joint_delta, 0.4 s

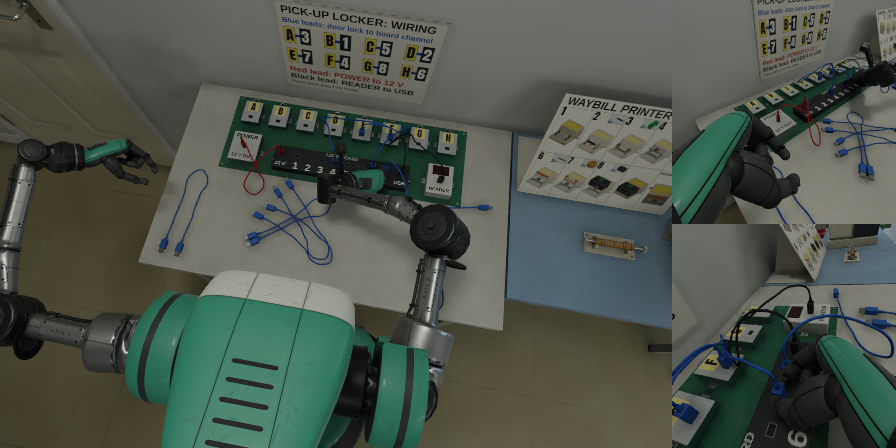R joints 108 10 -125 85 55 -91 -171, 625 -107 52, 71 -2 -71, -1 -100 1, 3, tips 15 33 124, 17 58 125, 7 44 65, -10 41 58, -21 40 52. L joints 77 98 -65 88 143 -75 -25, 424 431 215, -19 -58 -79, -92 38 -5, 9, tips 15 -29 124, 15 -64 126, 7 -43 74, -10 -40 66, -21 -39 59. Torso joints 207. Base. Camera 98 -89 1061, 31 6 -95, 17 -98 0

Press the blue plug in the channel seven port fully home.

R485485502479503494506497t505531486i505470484m500501498r500500500l500501499 L500498500498499499500501t500500500i501499500m500500500r500500500l501500500
